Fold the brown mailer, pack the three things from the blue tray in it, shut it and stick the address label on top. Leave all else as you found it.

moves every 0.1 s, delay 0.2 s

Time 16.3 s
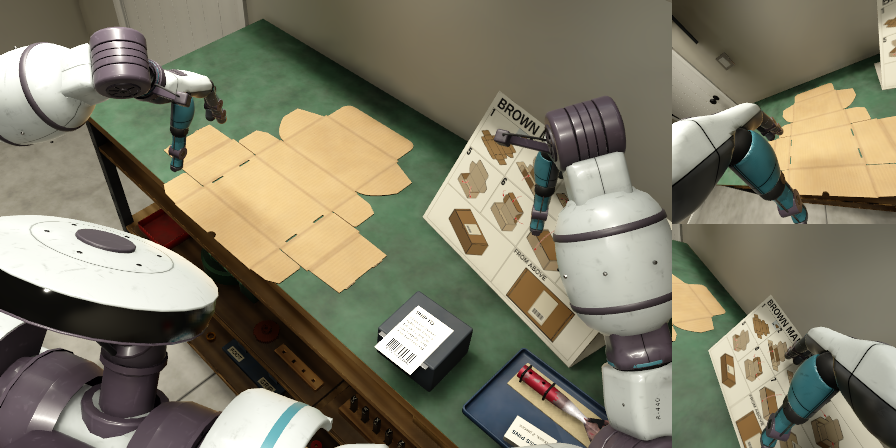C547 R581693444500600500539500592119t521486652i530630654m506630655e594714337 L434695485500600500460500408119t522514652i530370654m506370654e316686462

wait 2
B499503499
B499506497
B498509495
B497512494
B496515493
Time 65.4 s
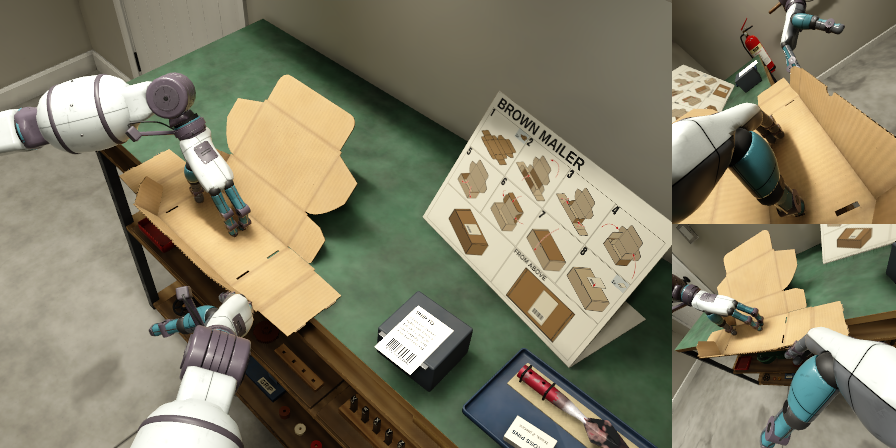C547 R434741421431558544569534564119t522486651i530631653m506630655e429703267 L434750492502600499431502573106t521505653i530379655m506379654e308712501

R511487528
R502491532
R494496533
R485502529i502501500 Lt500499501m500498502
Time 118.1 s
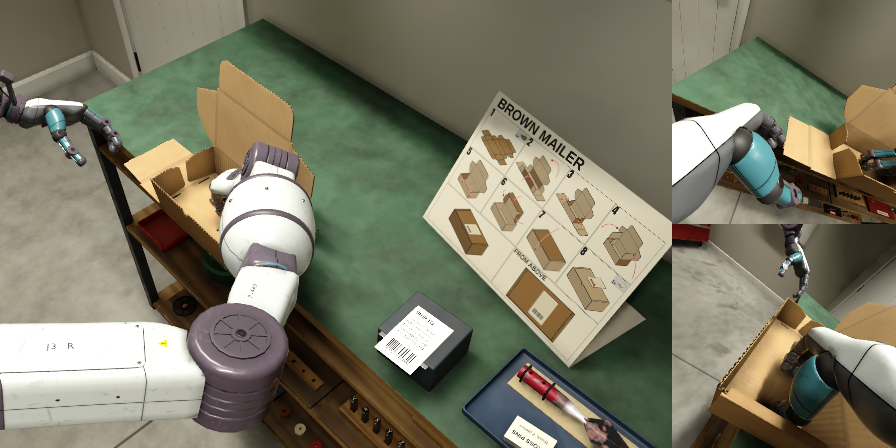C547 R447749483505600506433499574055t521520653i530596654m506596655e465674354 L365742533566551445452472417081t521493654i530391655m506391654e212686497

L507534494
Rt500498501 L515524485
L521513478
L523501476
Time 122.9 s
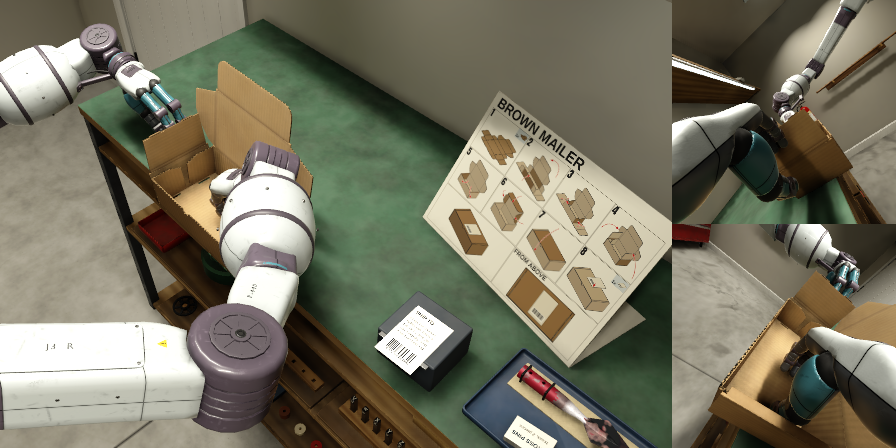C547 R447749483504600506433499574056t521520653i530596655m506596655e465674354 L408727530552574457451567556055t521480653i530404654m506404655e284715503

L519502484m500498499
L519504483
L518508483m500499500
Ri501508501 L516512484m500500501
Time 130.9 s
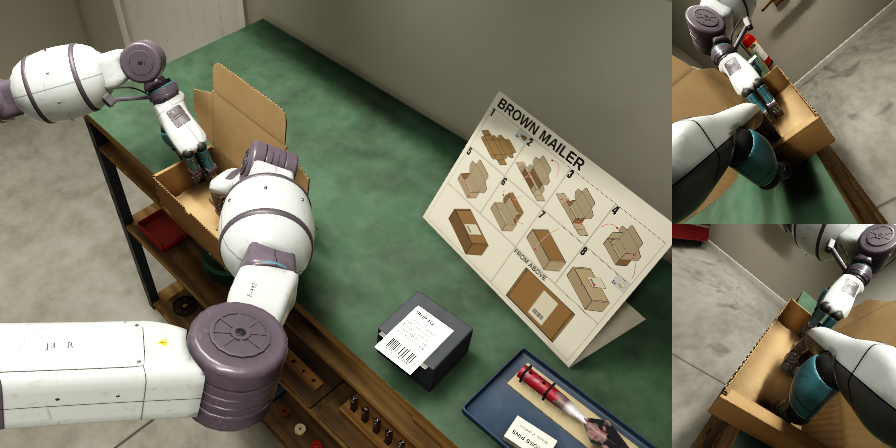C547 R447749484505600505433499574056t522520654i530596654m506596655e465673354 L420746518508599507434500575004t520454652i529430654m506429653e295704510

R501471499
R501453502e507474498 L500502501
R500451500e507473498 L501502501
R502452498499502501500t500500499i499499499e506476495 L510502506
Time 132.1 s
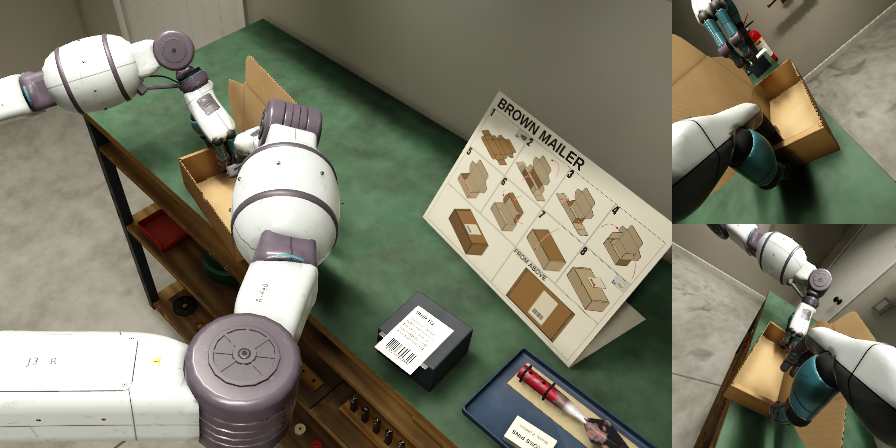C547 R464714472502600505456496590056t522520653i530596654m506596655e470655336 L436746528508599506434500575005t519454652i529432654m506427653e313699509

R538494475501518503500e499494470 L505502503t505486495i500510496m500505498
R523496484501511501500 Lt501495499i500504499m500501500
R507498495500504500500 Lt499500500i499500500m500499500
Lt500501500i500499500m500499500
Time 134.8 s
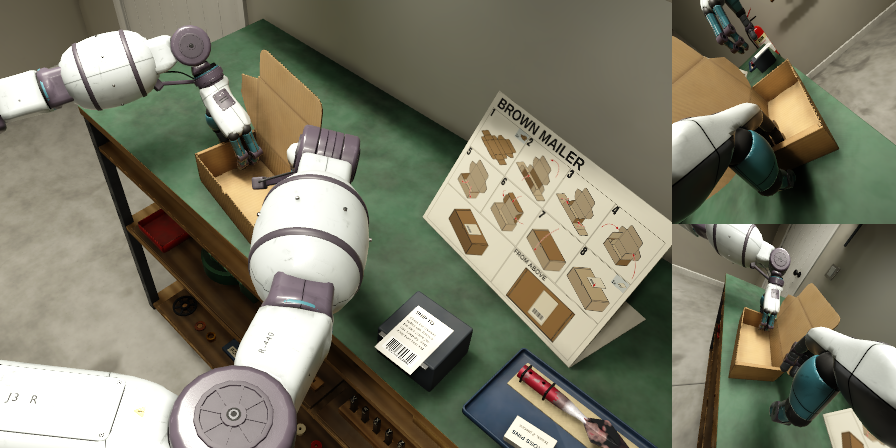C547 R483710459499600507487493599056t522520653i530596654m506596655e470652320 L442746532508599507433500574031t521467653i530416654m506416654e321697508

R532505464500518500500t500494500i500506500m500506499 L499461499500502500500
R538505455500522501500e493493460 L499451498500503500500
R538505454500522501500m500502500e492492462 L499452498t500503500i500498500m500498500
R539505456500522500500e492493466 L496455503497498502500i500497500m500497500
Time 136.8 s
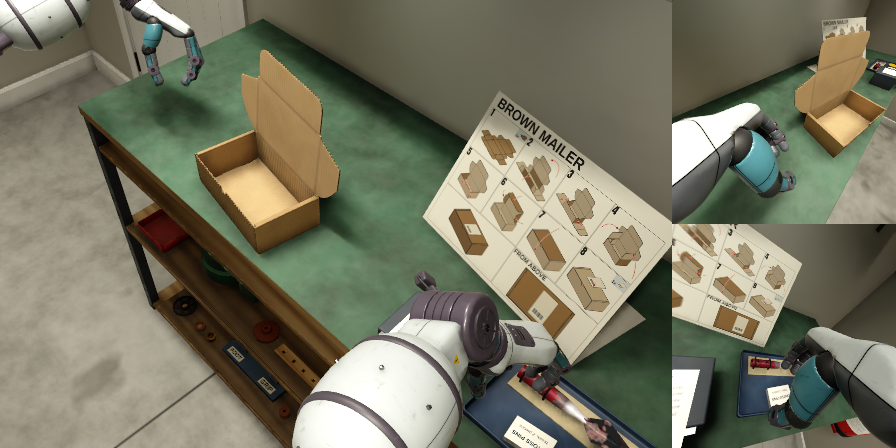C547 R560721374502600502598498520068t522513653i530602654m506603654e459648280 L407716562497585447404482478037t521471653i530413654m506413654e295685520

R536504461498520499500e506503514
R522503476499513499500
R508501492 L500500500
hold
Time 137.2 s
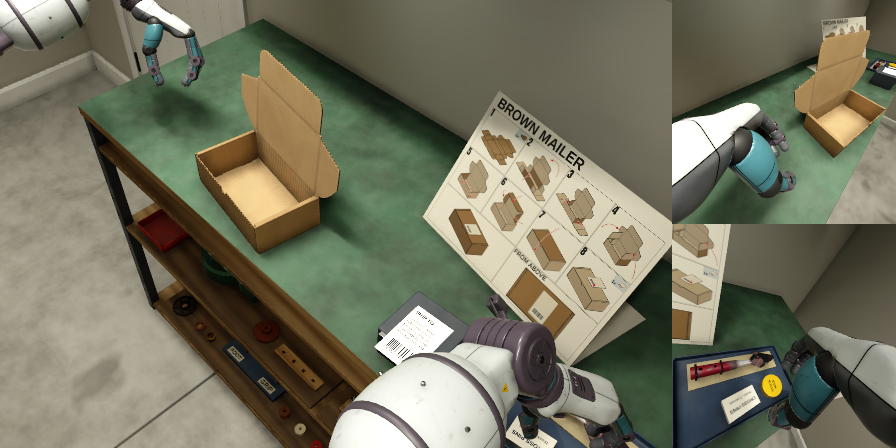C547 R576723356501600500599499489068t522513653i530602654m506603654e461649285 L407716562496585448404482478037t521471653i530413654m506413654e295685520

hold
hold
hold
R508516500499498500500
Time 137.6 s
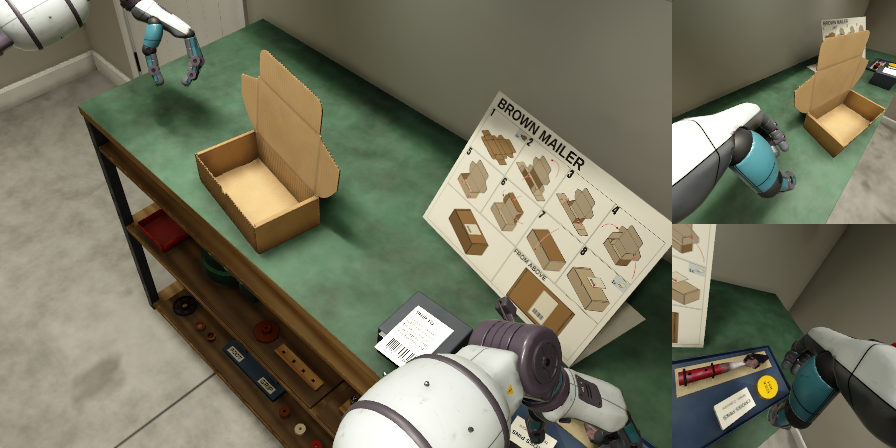C547 R577723355502600500599498487068t522513653i530602654m506603654e461649286 L407716562496585448404482478037t521471653i530413654m506413654e295685520

R515532500499495500500
R518540500500494500500
R517538500501495500500
R512533499500497500500
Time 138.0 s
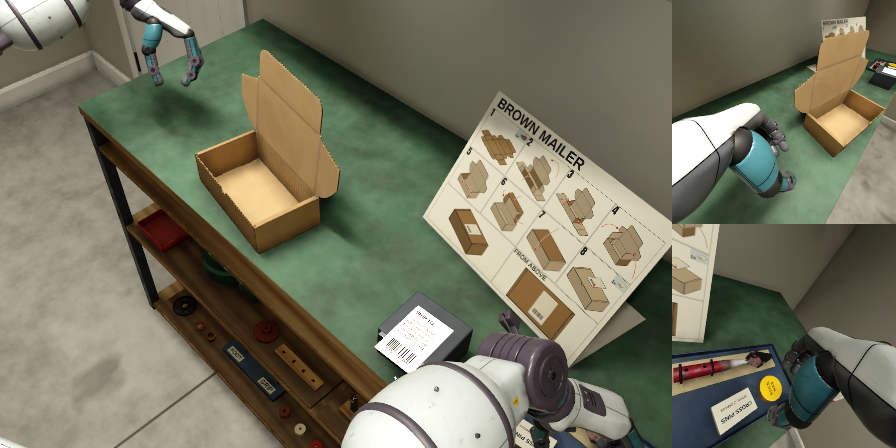C547 R581732355502600499600498491068t522513653i530602654m506603654e463652289 L407716562496585448404482478037t521471653i530413654m506413654e295685520

R506527499500498499500e503509513
R503522500
R501519499
R499514500
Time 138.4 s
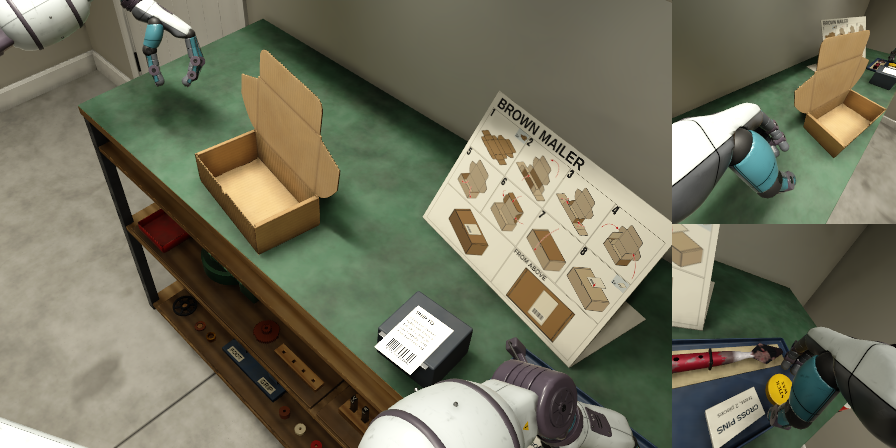C547 R585745355501600500600499496068t522513653i530602654m506603654e465658297 L407716562496585448404482478037t521471653i530413654m506413654e295685520

hold
R500503500
Rt500503501i500498500m500498500
Rt500506500i500495500m500495500
hold
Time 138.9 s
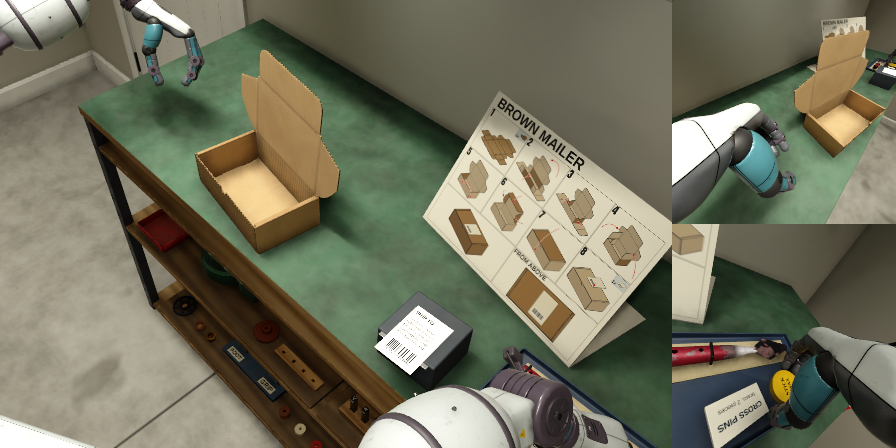C547 R585749355502600500600498496068t521514653i530602654m506603654e465660298 L407716562496585448404482478037t521471653i530413654m506413654e295685520

Ri500495500m500495500
Rt501505500i500495500m500495500
Ri500495500m500495500
Rt501505500i500495500m500495500
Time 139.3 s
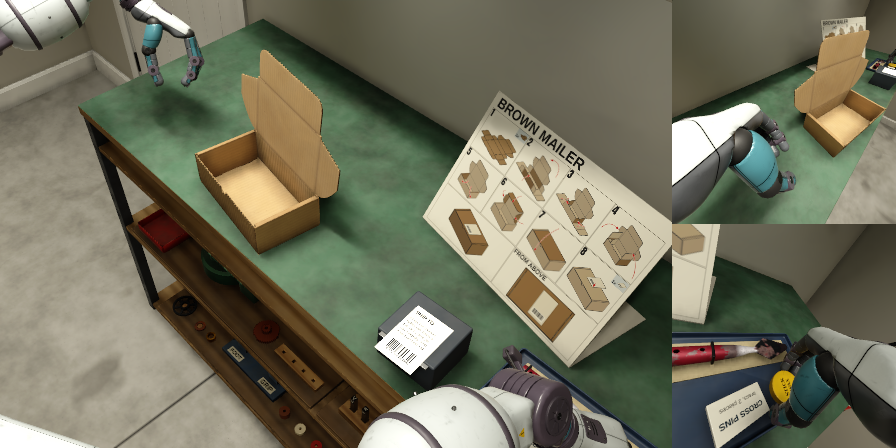C547 R585749355501600500600499496060t521516653i530596654m506597655e465660298 L407716562496585448404482478037t521471653i530413654m506413654e295685520

Ri500496500m500495500
Rt501505500i500496500m500495500
Rt501501500i500496500m500495500
Ri500499500m500501500
Rt501507500i500498500m500499499
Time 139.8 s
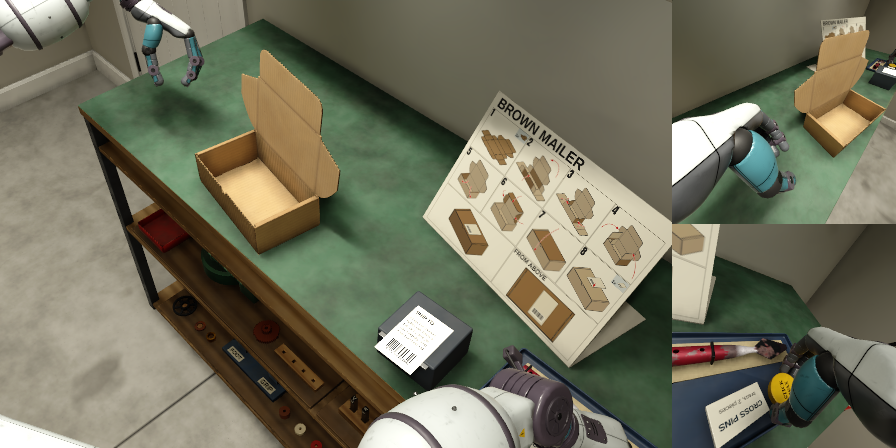C547 R585749355501600500600499496052t521517653i529590654m506590655e465660298 L407716562496585448404482478037t521471653i530413654m506413654e295685520

Rt501513499i500495499m500497499
Rt501517498i500492498m500495498
Rm500495499
Rt501517499i500492499m500494499
Rt501516498i500492499
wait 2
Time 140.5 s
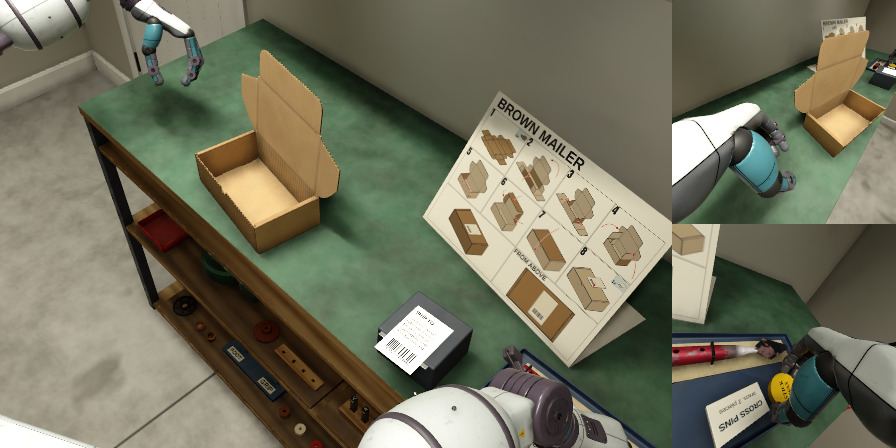C547 R585749355501600500600499496050t521519653i530588654m506589654e465660298 L407716562496585448404482478037t521471653i530413654m506413654e295685520

R501490500
R499477501500499500500
R492466508500495500500
R481464516500489500500
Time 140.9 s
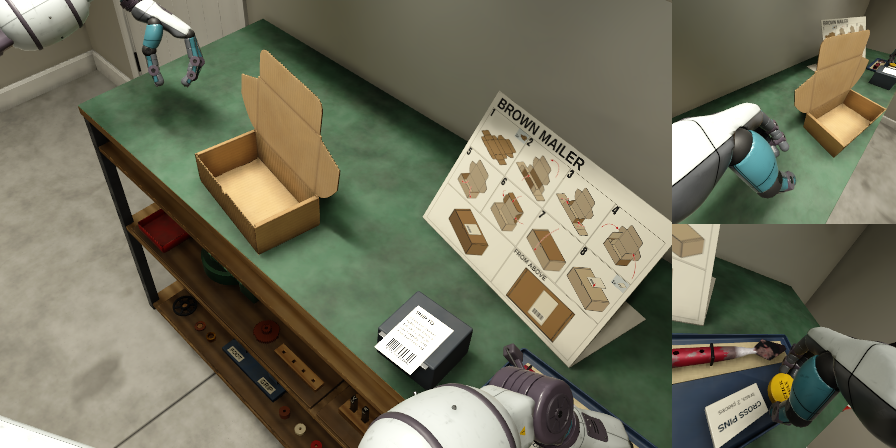C547 R585746355501600500600499496049t521519653i530588655m506589655e465659298 L407716562496585448404482478037t521471653i530413654m506413654e295685520

R470464525500483500500
R463465531500480500500e492483474
R460470535500477501500e493484479
R458475537500476502500
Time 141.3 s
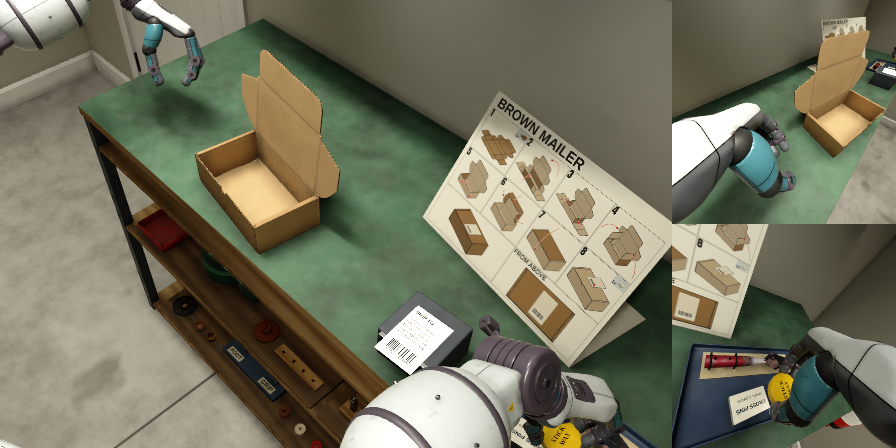C547 R576731363503600500599498515049t521519653i530588655m506589655e462653289 L407716562496585448404482478037t521471653i530413654m506413654e295685520

R456481539501475502500
R454489540501474502500
R453495541501473501500
R453499541500473501500e500498500
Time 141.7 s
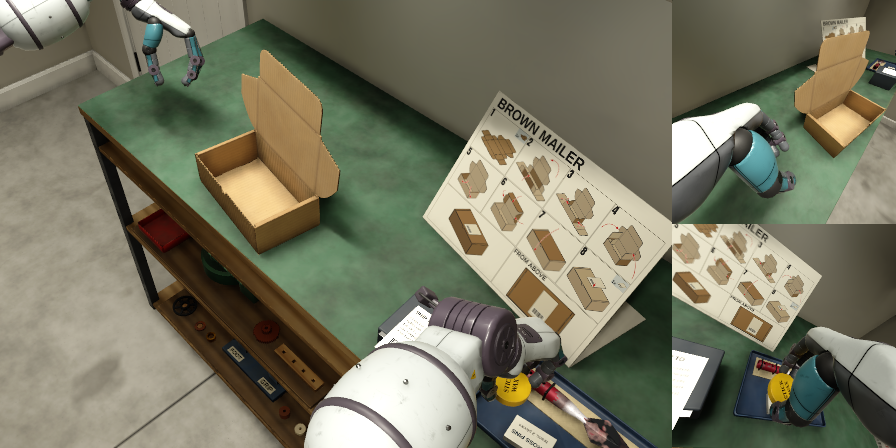C547 R557721379502600500587498549049t521519653i530588655m506589655e459648281 L407716562496585448404482478037t521471653i530413654m506413654e295685520

R453501541500473502500e503498506
R453500541500473502500
R453500541501473502500
R453501542501472502500
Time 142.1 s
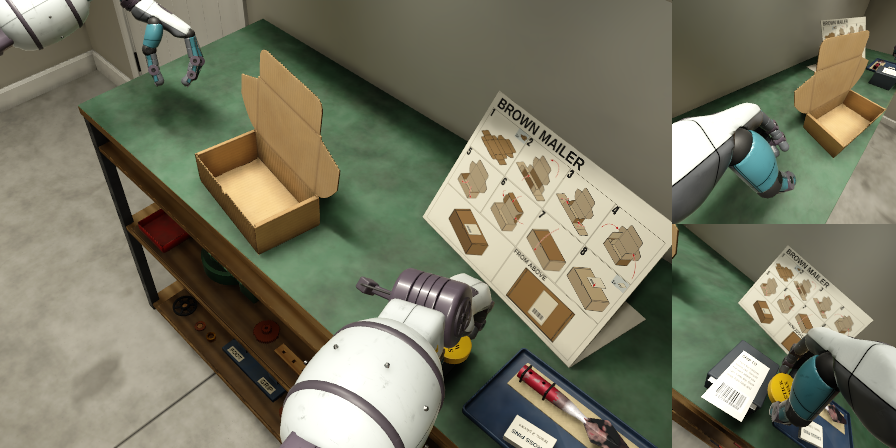C547 R537720397502600500562498579049t521519653i530588655m506589655e459648281 L407716562496585448404482478037t521471653i530413654m506413654e295685520

R453501542500472502500e508505519
R453500542500473501500e509504522
R453500542501473501500e509506525
R453501543501474502500e510508530
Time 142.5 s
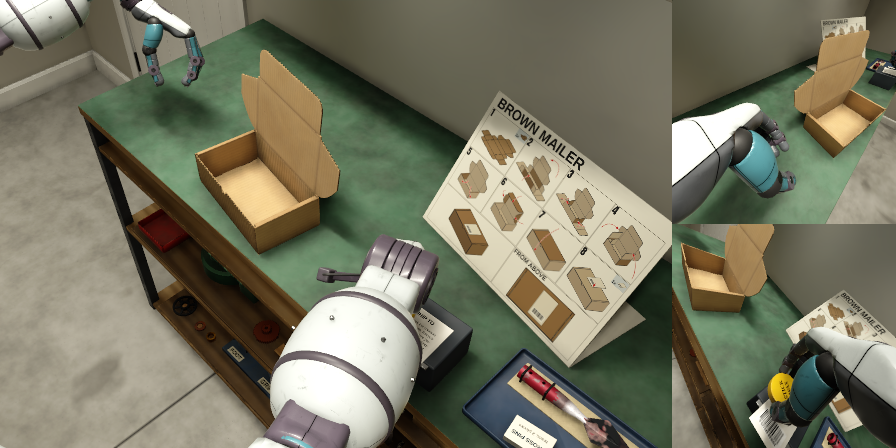C547 R517720414501600501525499597049t521519653i530588655m506589655e462650287 L407716562496585448404482478037t521471653i530413654m506413654e295685520

R455501544500476502500e510508534
R457501546500479501500e510509538
R460500548500484501500e510507542
R462502550500489501500e509507543
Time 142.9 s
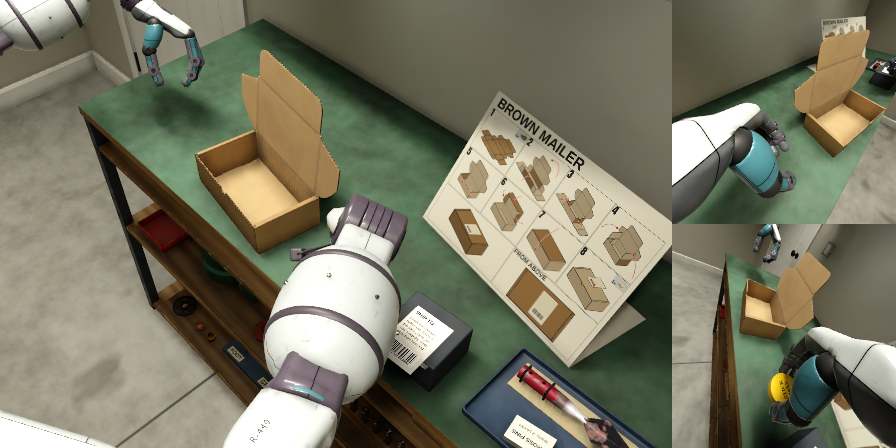C547 R497720432500600502489498599049t521519653i530588655m506589655e466653299 L407716562496585448404482478037t521471653i530413654m506413654e295685520

R466502553500493500500e507506545
R469501554e505504547
R470501554500499500500e504502548
R470503554e502504548
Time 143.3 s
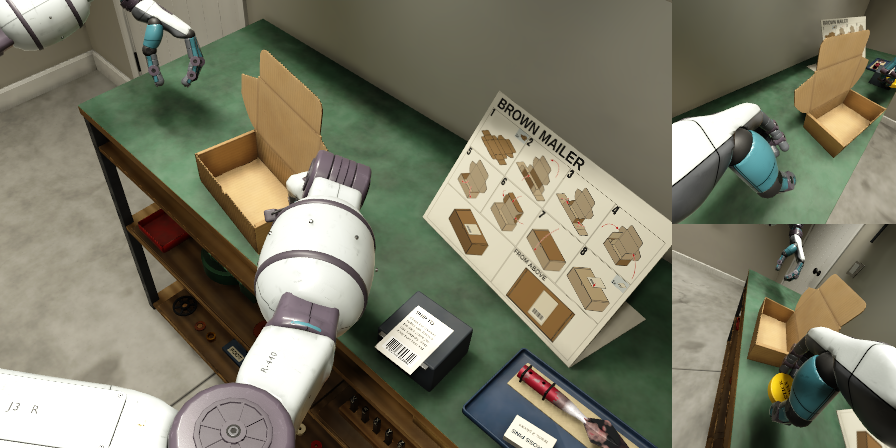C547 R481721454500600501474499597049t521519653i530588655m506589655e469656317 L407716562496585448404482478037t521471653i530413654m506413654e295685520

R471502555501500500500e500504549
R471500556e497502550
R471501554e494502551
R472502550e493502548
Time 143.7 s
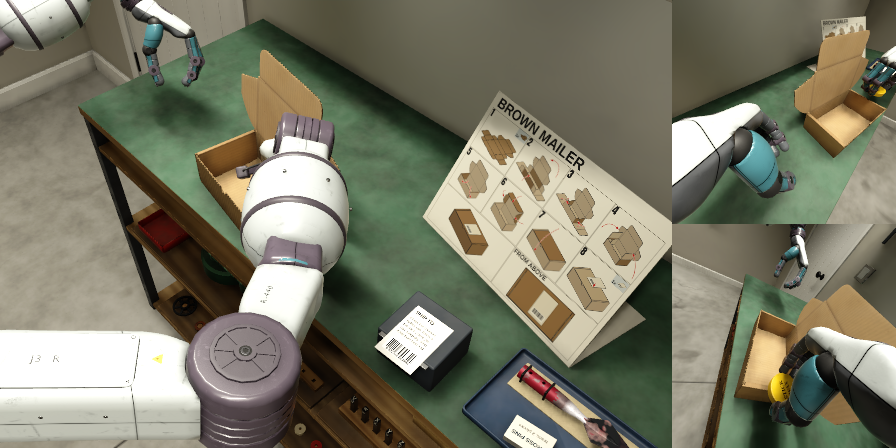C547 R469722478499600501474499596049t521519653i530588655m506589655e470657338 L407716562496585448404482478037t521471653i530413654m506413654e295685520

R483501532
R494501511
hold
hold
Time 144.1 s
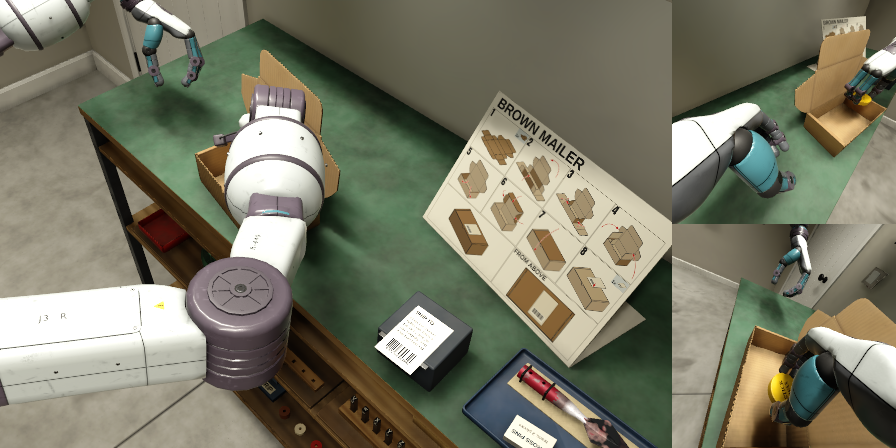C547 R459723495499600500474499596049t521519653i530588655m506589655e468658358 L407717563496585447404482478037t521471653i530413654m506413654e295685520

hold
hold
R500517500
R500533499
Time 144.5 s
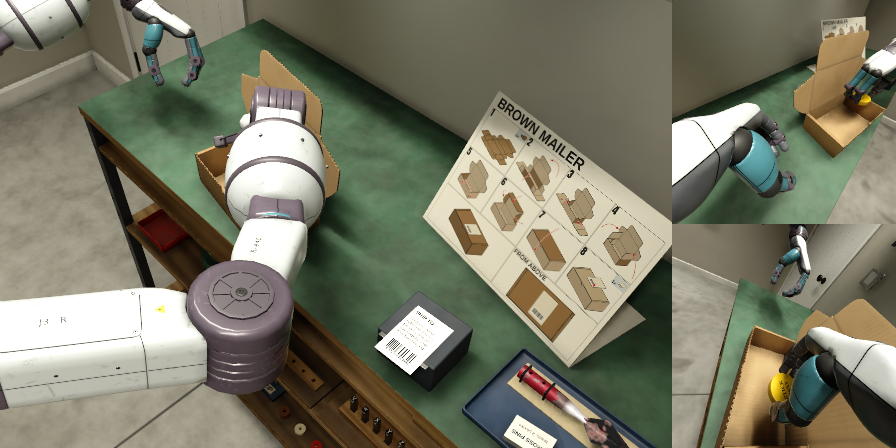C547 R459722494499600502474498596049t521519653i530588655m506589655e468657357 L407716562496585448404482478037t521471653i530413654m506413654e295685520

R500541498e496518502
R500536500
R500534500
R499533500
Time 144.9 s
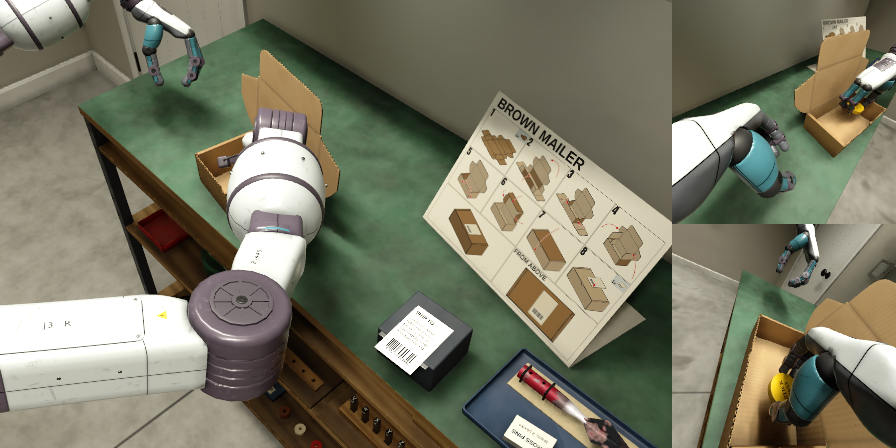C547 R460735494499600501474499596049t521519653i530588655m506589655e467663358 L407716562496585448404482478037t521471653i530413654m506413654e295685520

R500526500
R500518500t501512499i500493499m500496499
R500509500t500504500i500498500m500498500
Rt500499500i500501500m500501500
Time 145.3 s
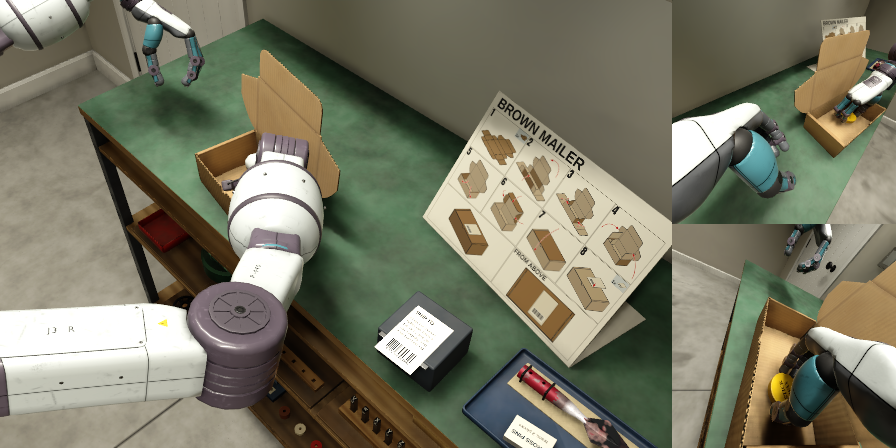C547 R460748495499600501474499596049t521519653i530588655m506589655e464670359 L407716562496585448404482478037t521471653i530413654m506413654e295685520

hold
Rt500499500i500501500m500501500
Ri500501500m500501500
Rt500497500i500503500m500503500
Rt500493500i500510500m500509500
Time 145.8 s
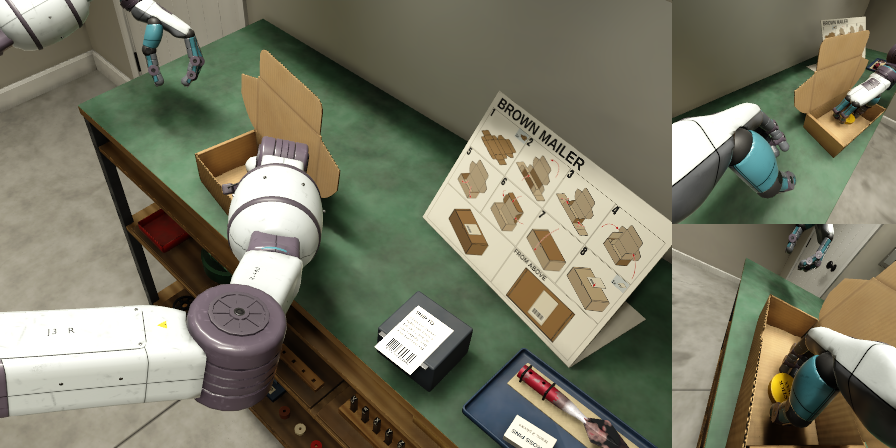C547 R460749495499600502474498596053t521517653i530590655m506591655e464671359 L407716562496585448404482478037t521471653i530413654m506413654e295685520

Rt501492500i500513500m500509500
Rt501493500i500513499
Rm500504499
Ri500499500m500503499
Rt500503500i500498500
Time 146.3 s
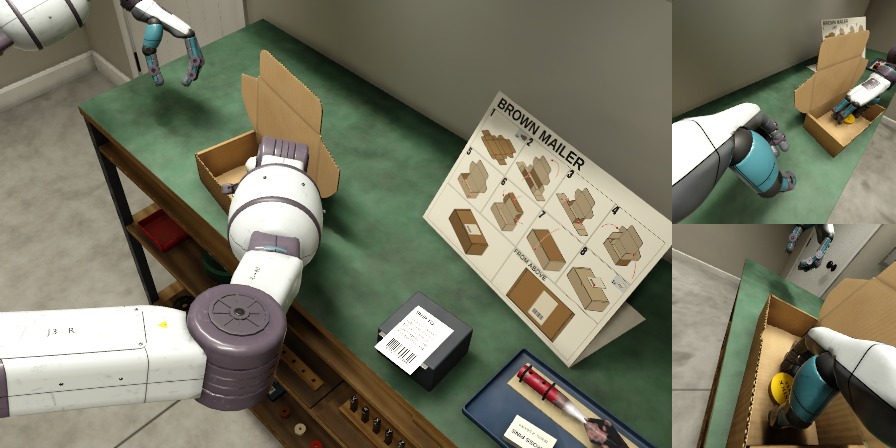C547 R460749495499600502474498596070t521511653i530603655m506599655e464671359 L407716562496585448404482478037t521471653i530413654m506413654e295685520

Rm501500500
R500498499t500508500i500498500m500498500e501495500
R500485500t501513500i500494500m500496500e503489498
R500469501t501516499i500491500m500494500e505484497
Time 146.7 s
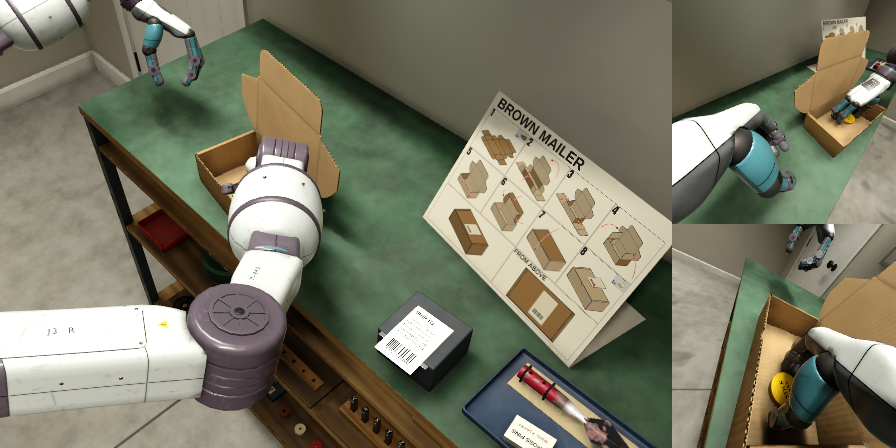C547 R460749494500600501474499596071t521511653i530603654m506602654e464671360 L407716562496585448404482478037t521471653i530413654m506413654e295685520

R500455501t500498500i500499500m500501500e507478496
R502447498500501500500i500503500e508474492
R508450485500508500500e509472478
R515461469500516500500e510473462
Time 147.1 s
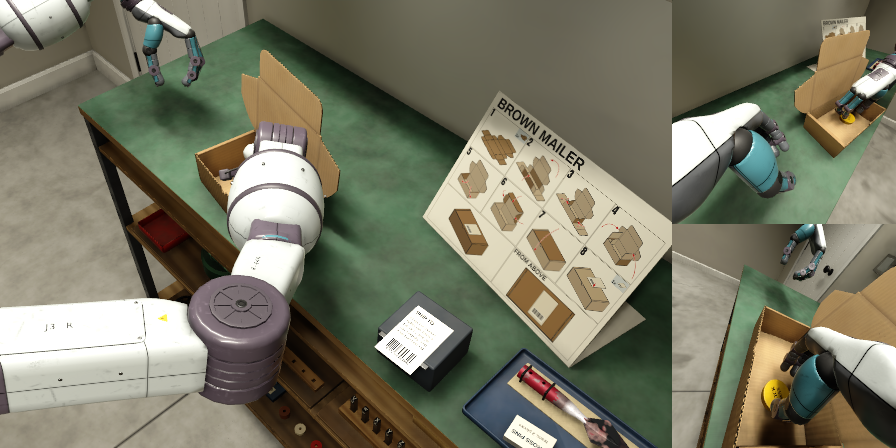C547 R459738495500600502474498596052t522524653i530596654m506598654e466665358 L407716562496585448404482478037t521471653i530413654m506413654e295685520

R522477454500523500500
R526492445500528501500
R528498441500530501500
R528498442500531500500t500499500i500501500e499493444
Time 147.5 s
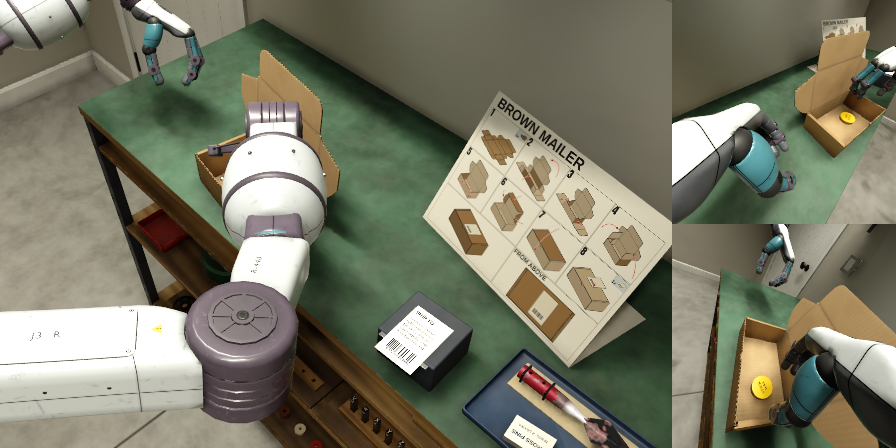C547 R465721483501600502495498600065t521516653i530600654m506601654e470654343 L407716562496585448404482478037t521471653i530413654m506413654e295685520

R530498444500530500500t500495500i500505500m500504500e497494450
R533499446499530500500t500492500i500508500m500508500e495497455
R538501449499530500500e494499462
R542500452499529500500e494497470
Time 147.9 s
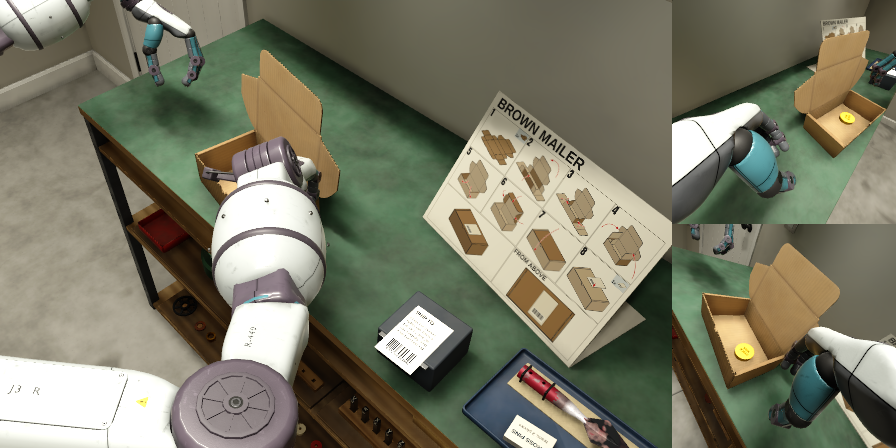C547 R478720458501600502540497592067t521514653i530602654m506602654e470651318 L407716562496585448404482478037t521471653i530413654m506413654e295685520

R545503454499528500500e494499475
R547503456499528500500e495499481
R548503457499528499500e496498485
R548503457499528499500
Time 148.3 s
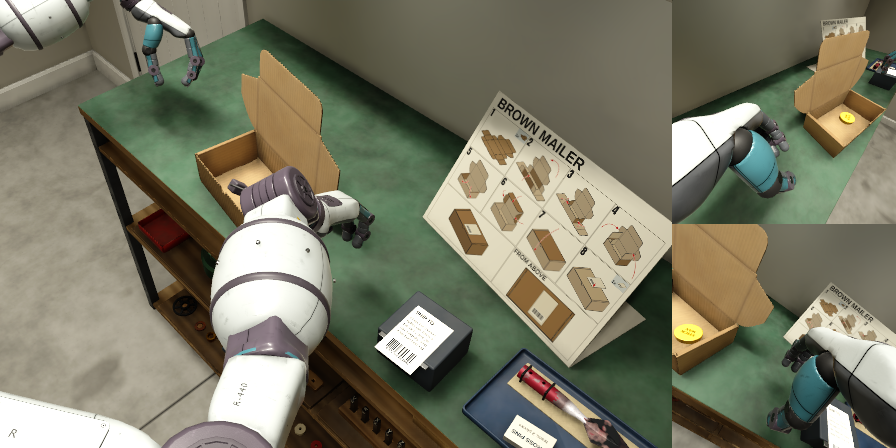C547 R495720436501600502575498566080t521508653i530608654m506609654e467651303 L407716562496585448404482478037t521471653i530413654m506413654e295685520

R548503457499528499500
R549503456499529500500
R548503456499529500500e499499498
R548503457498528499500e501498503
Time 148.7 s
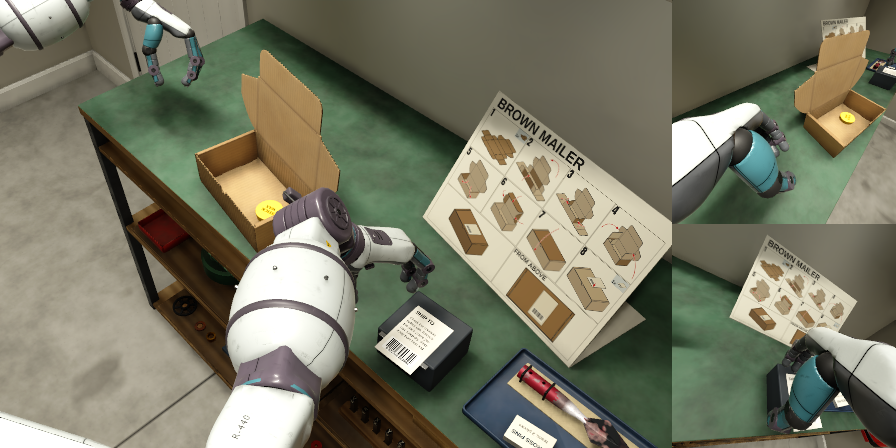C547 R516721418501600502595498530080t521508653i530608654m506609654e465651296 L407716562496585448404482478037t521471653i530413654m506413654e295685520

R548503458498528499500e502499506
R548504457499528500500e503502508
R548502457499528499500e503502510
R548503457499528499500e504503515
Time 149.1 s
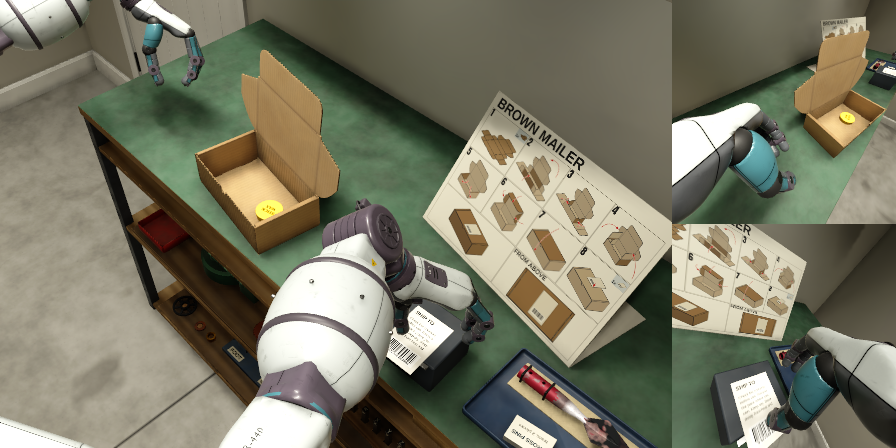C547 R537722399501600500599499488081t521508653i530608654m506609654e465650296 L407716562496585448404482478037t521471653i530413654m506413654e295685520

R548503457499528499500e506503520
R544503460499526500500e506503522
R527502476499516500500
R510500493499506499500
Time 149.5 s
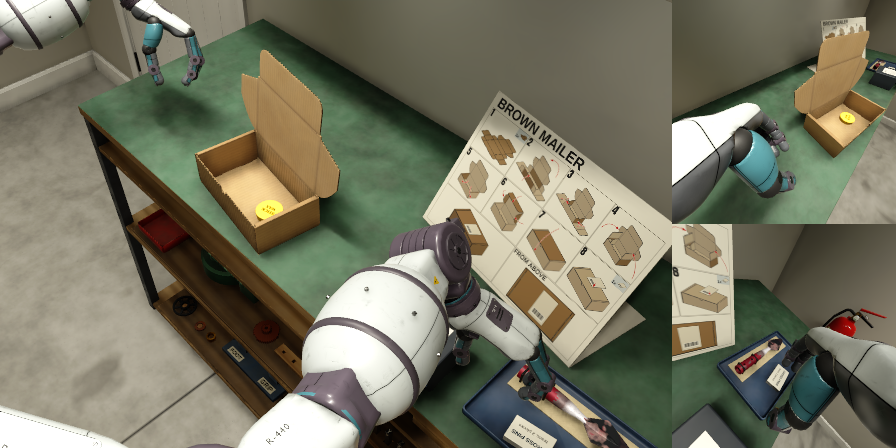C547 R557723380501600500586499448081t521508653i530608654m506609654e467651301 L407716562496585448404482478037t521471653i530413654m506413654e295685520

hold
hold
hold
hold
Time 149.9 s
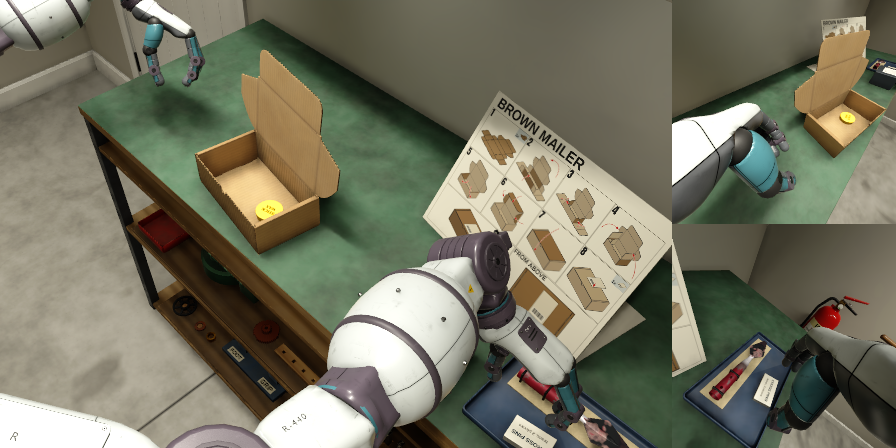C547 R564724373501600499577498436081t521508653i530608654m506609654e468652305 L407716562496585448404482478037t521471653i530413654m506413654e295685520

hold
R501501501
hold
hold
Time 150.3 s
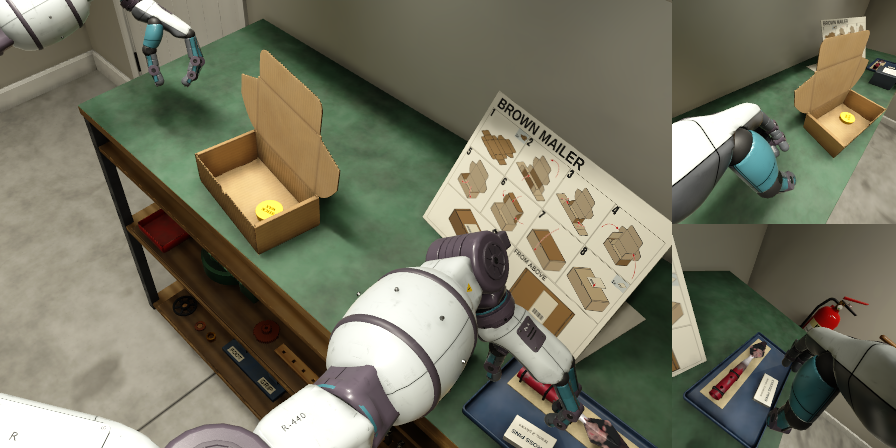C547 R564724373502600499577498436081t521508653i530608654m506609654e468652305 L407716562496585448404482478037t521471653i530413654m506413654e295685520

hold
R505516496
R510532493t500496500i500504500m500503500
R512540491t500494500i500506500m500505500
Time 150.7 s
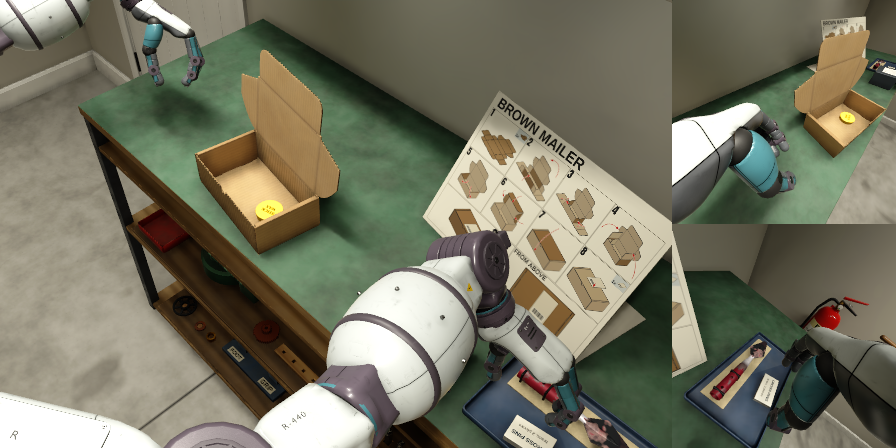C547 R565724374502600499577498436081t521508653i530608654m506609654e468652305 L407716562496585448404482478037t521471653i530413654m506413654e295685520

R512537493
R508532494e500510508
R504526497
R501522499
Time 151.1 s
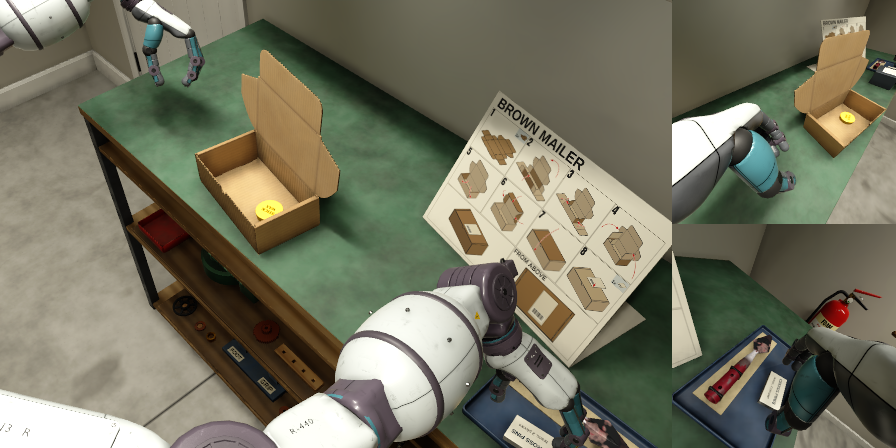C547 R569739370501600499577499436090t521503653i530614654m506613654e468658309 L407716562496585448404482478037t521471653i530413654m506413654e295685520

R500520499
R500512499
hold
hold
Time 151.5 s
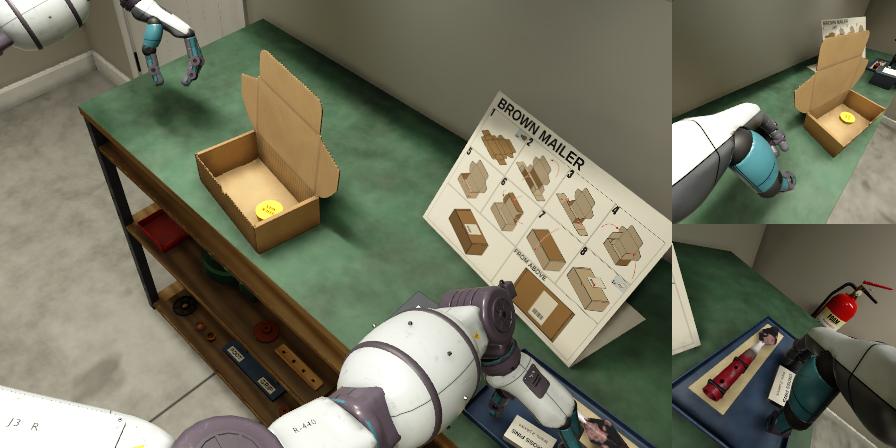C547 R570749370501600499577498436092t521502653i530614654m506614654e467662312 L407716562496585448404482478037t521471653i530413654m506413654e295685520

Rt500503500i500497500m500498500
Rt500506500i500494500m500495500
Rt500507500i500494500
Ri500494500m500495500
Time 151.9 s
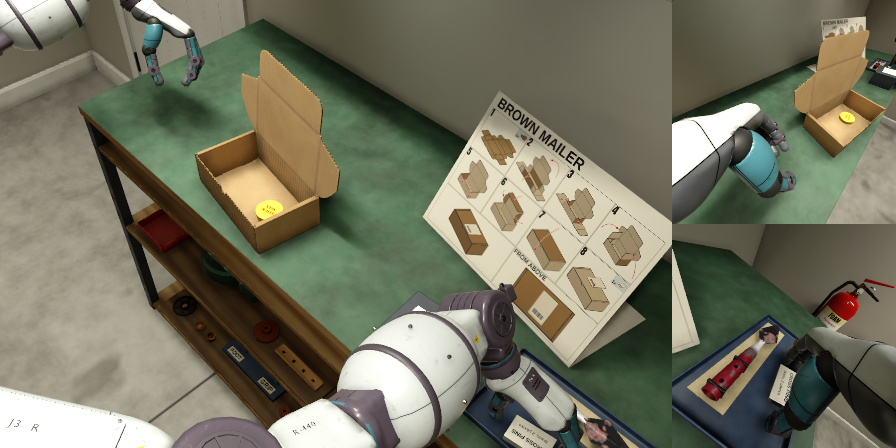C547 R570749370501600500577499436091t521502653i530614654m506614654e467662311 L407716562496585448404482478037t521471653i530413654m506413654e295685520

Rt500507500i500494500m500495500
Rt500507500i500494500m500495500
Ri500494500m500495500
Rt500507500i500494500m500495500
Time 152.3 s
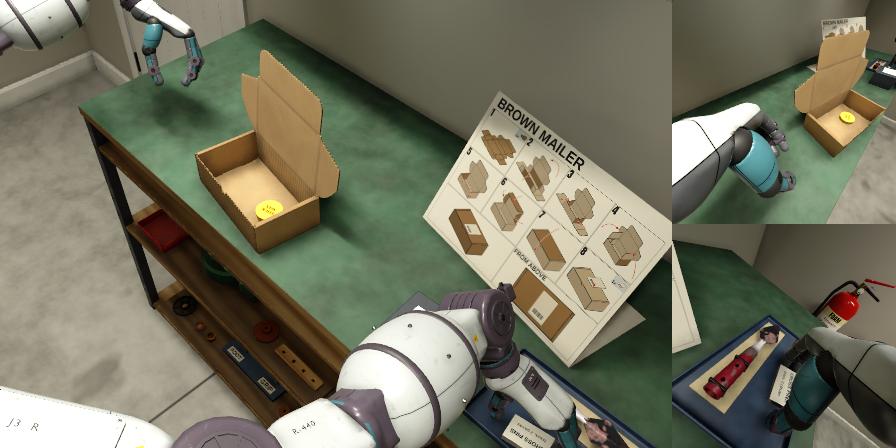C547 R570749370501600500577499436081t521505653i530606654m506607654e467662311 L407716562496585448404482478037t521471653i530413654m506413654e295685520

Rt500507500i500495500m500495500
Ri500495500m500495500
Rt501507500i500495500m500496500
Rt501502500i500501500m500496500
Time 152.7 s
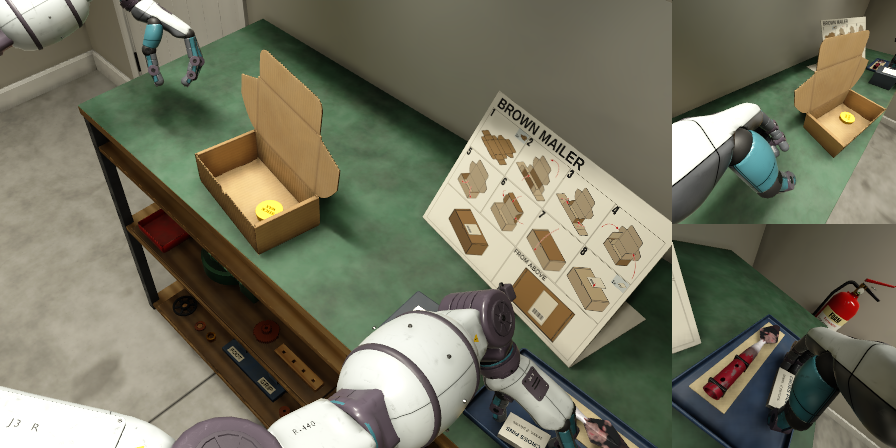C547 R570749370501600500577499436070t521509653i530599654m506601654e467662311 L407716562496585448404482478037t521471653i530413654m506413654e295685520

Rt501506501i500499500m500500501
Rt501512501i500495500m500499500
Rt501517500i500491499m500497499
R501503500t501517499m500496499
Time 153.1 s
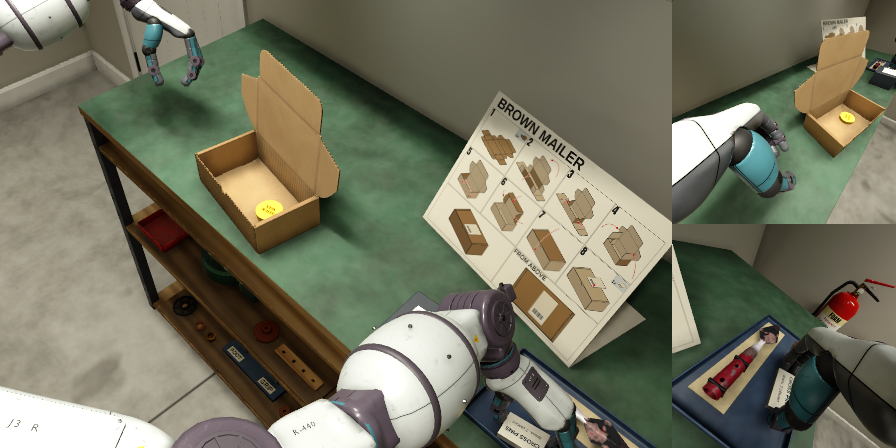C547 R570749370501600500577499436068t521510653i530598654m506599655e467662311 L407716562496585448404482478037t521471653i530413654m506413654e295685520

Rt501517499i500491499m500495499
hold
hold
R500488499
R500473500
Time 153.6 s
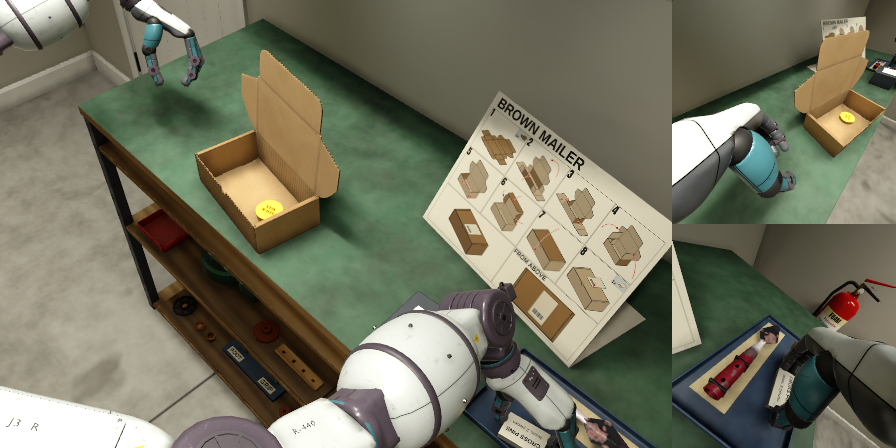C547 R570749370501600500577499436065t521512653i530597654m506598654e467662312 L407716562496585448404482478037t521471653i530413654m506413654e295685520

R500464501499499500500
R495464504499497500500e501483491
R485464514500488500500e498481480
R474465524500479501500e495482472
